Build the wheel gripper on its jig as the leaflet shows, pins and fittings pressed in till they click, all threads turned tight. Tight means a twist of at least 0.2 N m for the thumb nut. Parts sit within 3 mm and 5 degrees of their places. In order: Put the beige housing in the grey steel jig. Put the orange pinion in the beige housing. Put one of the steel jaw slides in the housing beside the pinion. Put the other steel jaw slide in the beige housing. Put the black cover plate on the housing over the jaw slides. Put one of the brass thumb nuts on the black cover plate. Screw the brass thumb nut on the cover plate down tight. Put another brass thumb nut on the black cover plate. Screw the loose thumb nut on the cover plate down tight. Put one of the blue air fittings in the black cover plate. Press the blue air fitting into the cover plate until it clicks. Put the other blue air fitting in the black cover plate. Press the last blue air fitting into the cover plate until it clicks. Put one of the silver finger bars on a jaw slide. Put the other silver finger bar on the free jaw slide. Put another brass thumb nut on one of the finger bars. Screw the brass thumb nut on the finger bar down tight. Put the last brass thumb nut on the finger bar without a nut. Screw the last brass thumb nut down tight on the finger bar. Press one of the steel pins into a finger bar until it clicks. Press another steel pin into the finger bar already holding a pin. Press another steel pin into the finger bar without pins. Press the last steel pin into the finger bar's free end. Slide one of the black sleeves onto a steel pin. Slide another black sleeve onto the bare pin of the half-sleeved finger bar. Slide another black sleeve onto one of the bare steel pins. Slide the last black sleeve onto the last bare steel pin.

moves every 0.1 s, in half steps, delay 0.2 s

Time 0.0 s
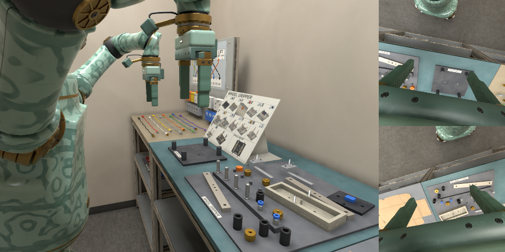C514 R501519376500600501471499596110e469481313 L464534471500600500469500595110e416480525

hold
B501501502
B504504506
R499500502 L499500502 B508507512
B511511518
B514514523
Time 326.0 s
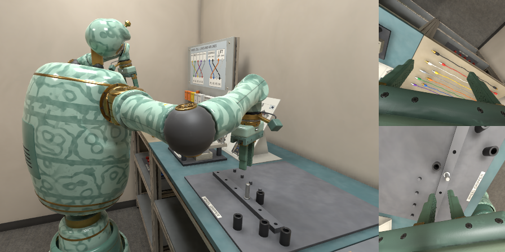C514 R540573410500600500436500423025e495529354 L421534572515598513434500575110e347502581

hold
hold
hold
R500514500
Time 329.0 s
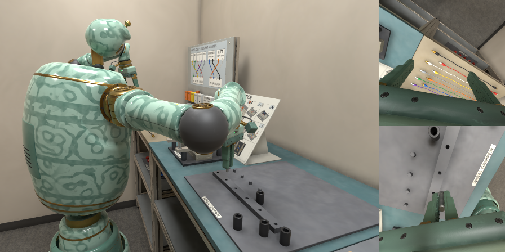C514 R526577434500600499436499423011e508528365 L421534572515598513434500575110e347502581

R442480597
R444480596e563474598
R444482596e556470608
R444480596e548478620
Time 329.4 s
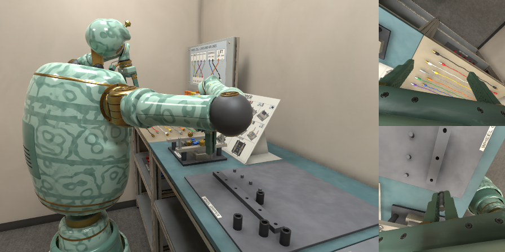C514 R514573455500600499436499423011e523523384 L421534572515598513434500575110e347502581

R444480597e539482622
R444482597
R444482597
R442482595
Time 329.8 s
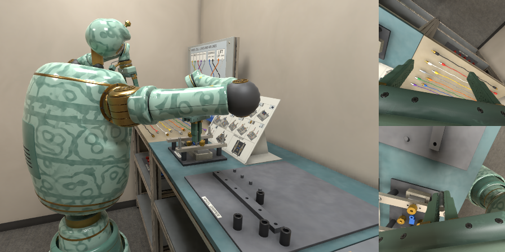C514 R502569476500600499436499423011e532519410 L421534572515598513434500575110e347502581

R444480597
R444480597
R444480597
R444482597
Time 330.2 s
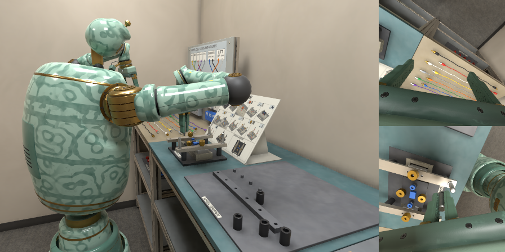C514 R489565499499600499436499423011e531516437 L421534572515598513434500575110e347502581

R447494594
R452510583
R466534561
R480552538
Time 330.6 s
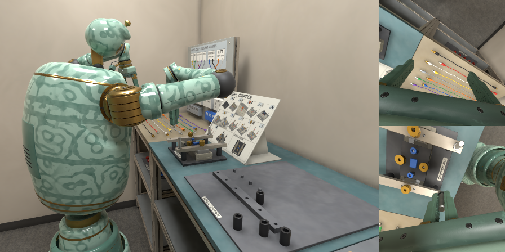C514 R479564516499600499436499423011e523515459 L421534572515598513434500575110e347502581

R491558516
R496550505
R499528502
R500510500
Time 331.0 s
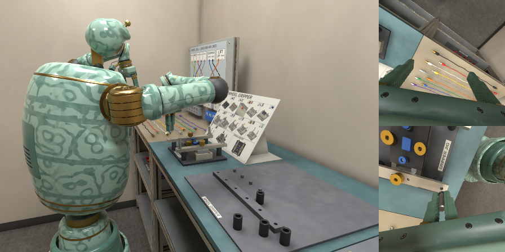C514 R476575521499600500436499423011e521522464 L421534572515598513434500575110e347502581

hold
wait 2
R501502498
R501506498
R501508498
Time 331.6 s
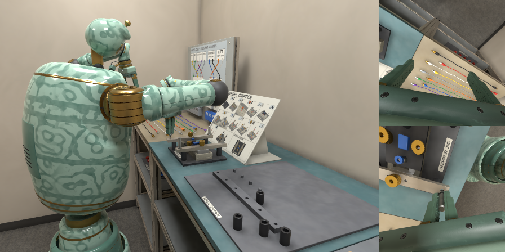C514 R476577521499600500436499423011e521523463 L421534572515598513434500575110e347502581

R500508500
R500508500
R498508499
R500498500
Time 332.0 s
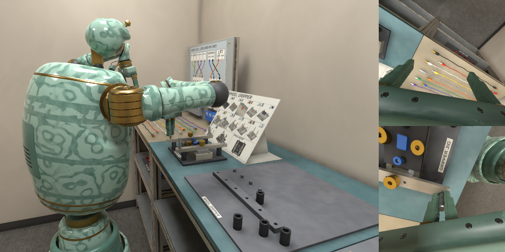C514 R477579521499600500436499423011e521524463 L421534572515598513434500575110e347502581

hold
hold
hold
hold
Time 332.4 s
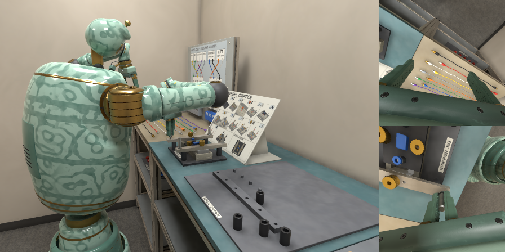C514 R477579521499600500436499423011e521524463 L421534572515598513434500575110e347502581

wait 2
R499500497
R499500496
R499502497
hold
R500504500499500497500
R500506500
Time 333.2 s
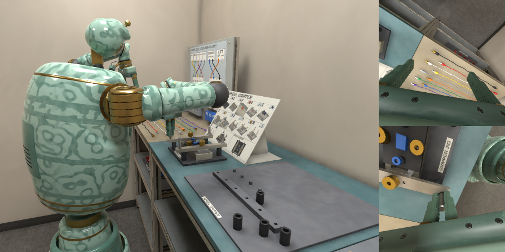C514 R477579520499600500436500423011e521524463 L421534572515598513434500575110e347502581

R501506498500500500500
R501508498
hold
hold
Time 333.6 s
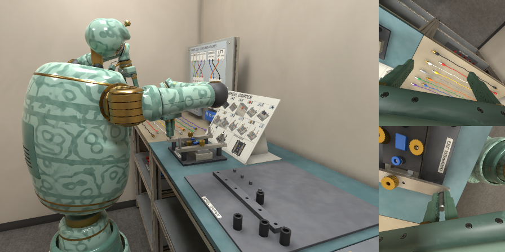C514 R477580520500600500436500423011e521524464 L421534572515598513434500575110e347502581

R500510500
R500516500
R500520500
R501522498
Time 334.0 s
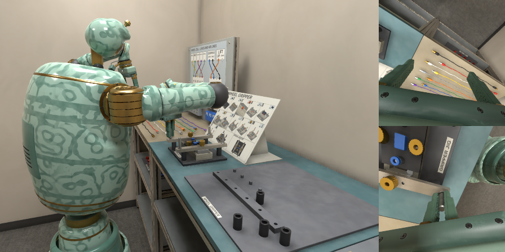C514 R477580520500600500436500423011e521525464 L421534572515598513434500575110e347502581

hold
hold
R501508498
R501502498
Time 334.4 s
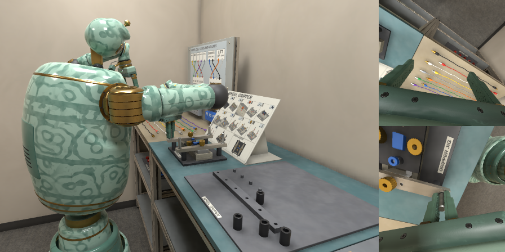C514 R477581520500600500436500423011e521525463 L421534572515598513434500575110e347502581

R500498500
R498496499
hold
hold
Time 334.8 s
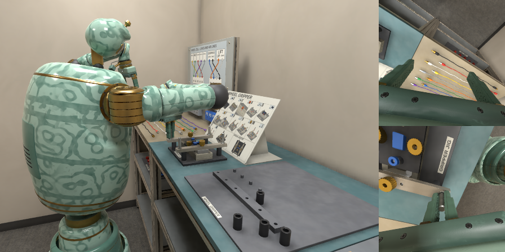C514 R477581520500600500436500423011e521525464 L421534572515598513434500575110e347502581

R499496497500500500511
hold
hold
hold
R500488500
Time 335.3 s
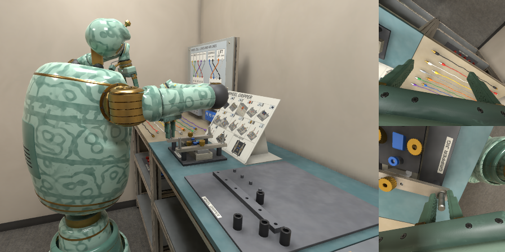C514 R476581520500600500436500423022e521525464 L421534572515598513434500575110e347502581

R500466500
R502442494
R509428484
R525436462500494500500
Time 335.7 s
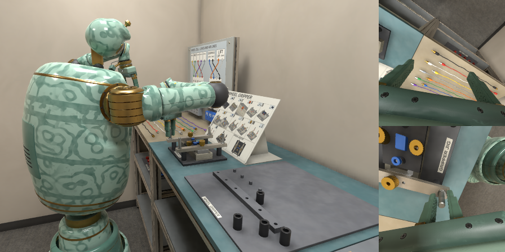C514 R477576520500600500436500423022e521521463 L421534572515598513434500575110e347502581

R542458436500482500500
R554484416500474500503
R559502408498472499500
R560512406498474499504
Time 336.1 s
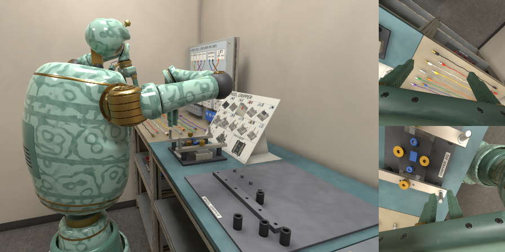C514 R485565508500600501444500417022e527515449 L421534572515598513434500575110e347502581

R560514406498474499500
R560514404498474499500
R560514404497474501500
R560516406497476501504
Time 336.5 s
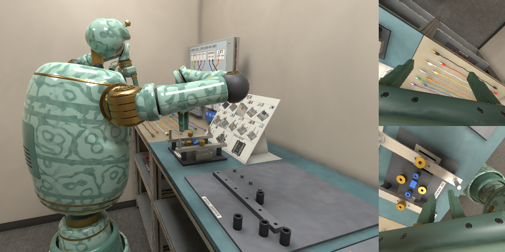C514 R498567488500600501462501408026e532516424 L421534572515598513434500575110e347502581

R561514406498476499500
R560514406498474499500
R560514406498474499500
R561514406498476499503
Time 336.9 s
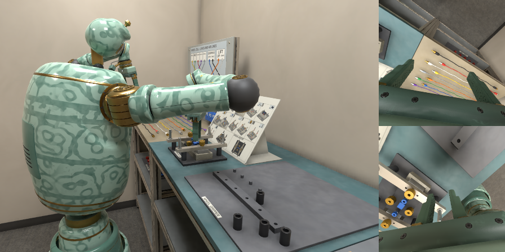C514 R509570470499600500477500403030e529519398 L421534572515598513434500575110e347502581

R560514406498476499500
R560514406498474499500
R560514406498474499500
R561516406498476499500
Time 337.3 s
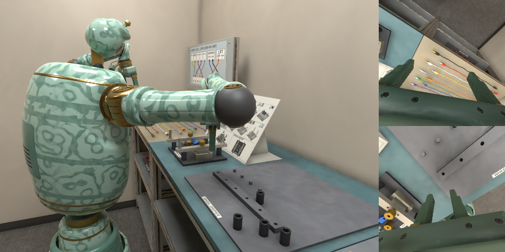C514 R524573448499600500498500400033e518524376 L421534572515598513434500575110e347502581

R561516406499476497500
R561514406499474497500
R561514406498474499500
R559516408498476499500e460516468
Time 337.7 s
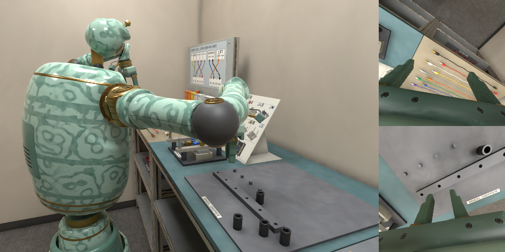C514 R535576430500600500514500401033e506529363 L421534572515598513434500575110e347502581

R558516409498476499500e467514473
R547522427499480497500e476508482
R527534456499488497500e487504489
R511534480e496504494
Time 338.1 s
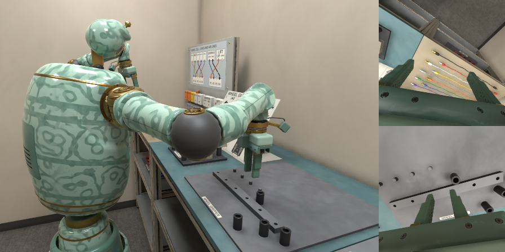C514 R547579411499600500531500405033e499531357 L421534572515598513434500575110e347502581

R504518495e501502498
Re500500500
hold
hold
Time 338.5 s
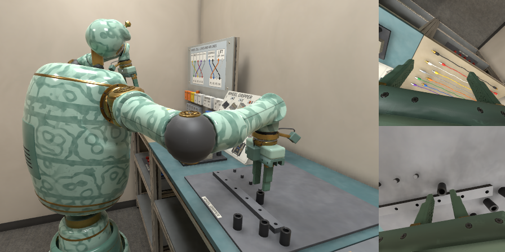C514 R549584407500600499534499406033e498532357 L421534572515598513434500575110e347502581

R500512500
R500526500
R501532498
R501530498
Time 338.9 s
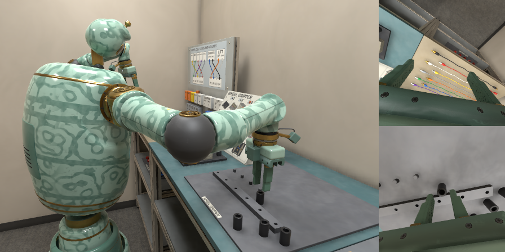C514 R549586407500600499534499406033e498532357 L421534572515598513434500575110e347502581

R500526500
R497524501
R498514499
hold
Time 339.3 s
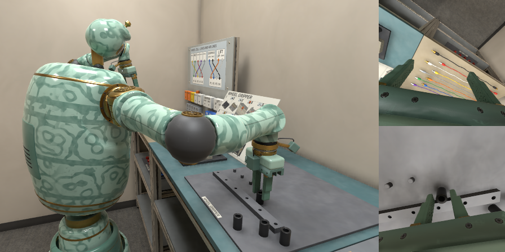C514 R549592407500600499534499406033e499532357 L421534572515598513434500575110e347502581

hold
R500500500500500500467
hold
hold
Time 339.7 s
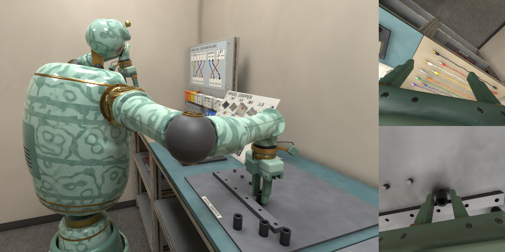C514 R549594407500600499534499406033e499532357 L421534572515598513434500575110e347502581

hold
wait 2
R499478502
R498458508
R495450530
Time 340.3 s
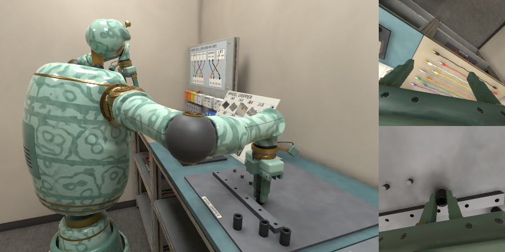C514 R549593407500600499534499406020e499532357 L421534572515598513434500575110e347502581

R492452556
R486460582
R484470596
R485474600
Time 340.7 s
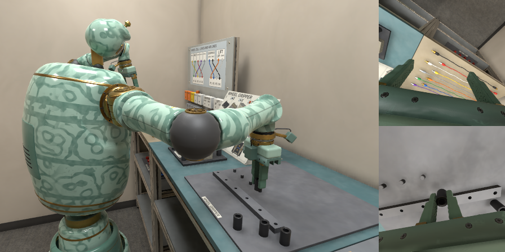C514 R548583416500600499534499406020e505530361 L421534572515598513434500575110e347502581

R485474600e558476561
R485474600e557470564
R483474600
R485474600
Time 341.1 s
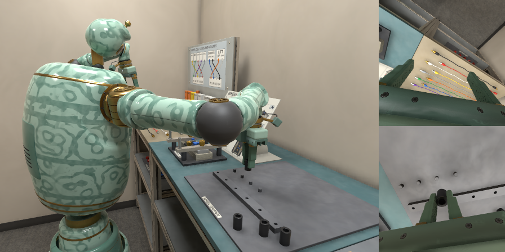C514 R545578438500600499534499406020e517525375 L422534572515598513434500575110e347502581

R484474602
R485474600
R485474600
R485474600
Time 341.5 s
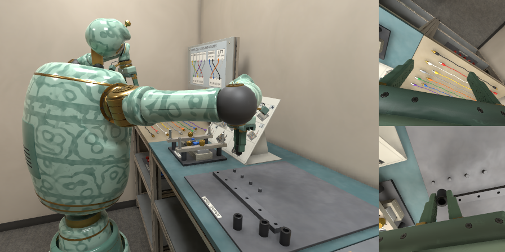C514 R542572460500600499534499406020e527519393 L421534572515598513434500575110e347502581

R484474602
R484474602
R485474600
R486476596
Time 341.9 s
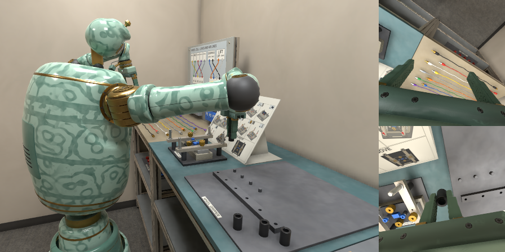C514 R539567482500600499534499406020e532515413 L421534572515598513434500575110e347502581

R487482588
R491504560
R497524530
R501522509
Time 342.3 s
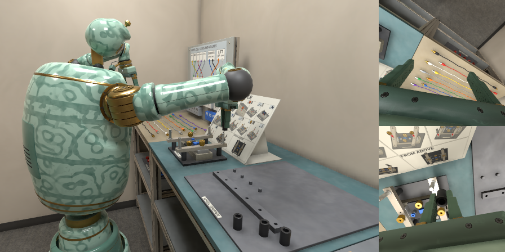C514 R536563502499600499534499406020e531513431 L421534572515598513434500575110e347502581

hold
hold
hold
R501502498
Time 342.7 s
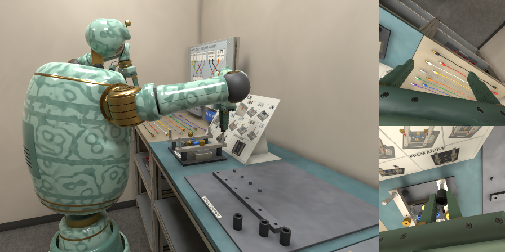C514 R536567504500600500534500406020e531515432 L421534572515598513434500575110e347502581

R501506498
R498508499
R498510499
R500510500
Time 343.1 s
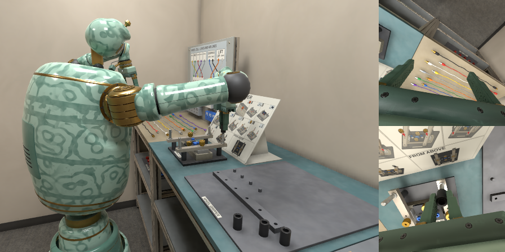C514 R536568504500600500534500406020e531515432 L421534572515598513434500575110e347502581

R501510498
R501510498
R498510499
R498508499
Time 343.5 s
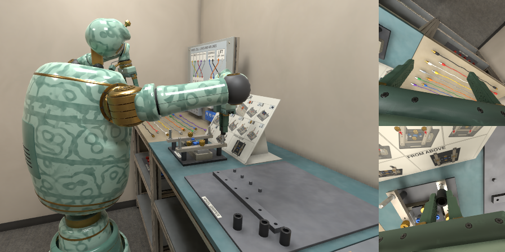C514 R536570504500600500534500406020e532517432 L421534572515598513434500575110e347502581

R498508499
R501510498
R501510498
R500510500
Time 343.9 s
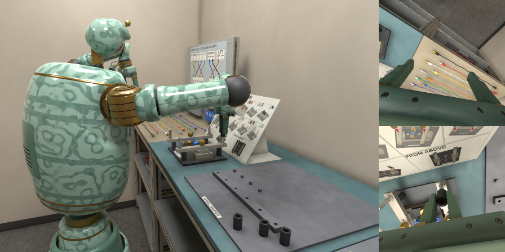C514 R536573504500600500534500406020e532518432 L421534572515598513434500575110e347502581

R500510500
R500510500
R499510497
R499510497
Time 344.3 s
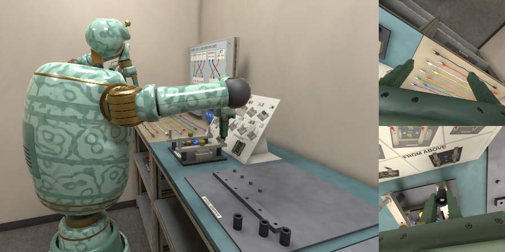C514 R536575504500600500534500406020e532519432 L421534572515598513434500575110e347502581

R500508500
R500510500
R500510500
R501510498
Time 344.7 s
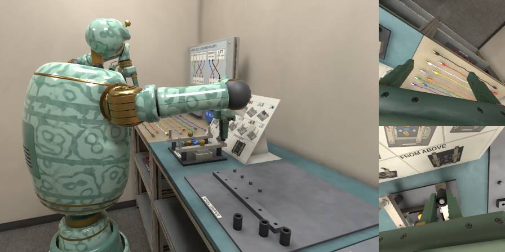C514 R536577504500600500534500406020e532521432 L421534572515598513434500575110e347502581

R499510497
hold
R500498500
hold
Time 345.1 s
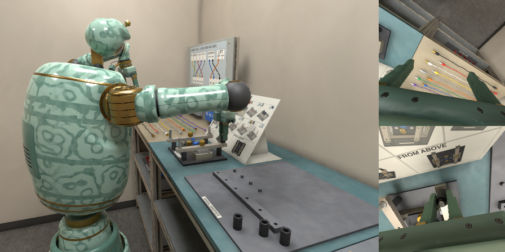C514 R536579504500600500534500406020e532522432 L421534572515598513434500575110e347502581

hold
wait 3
R501500498500500500511
hold
hold
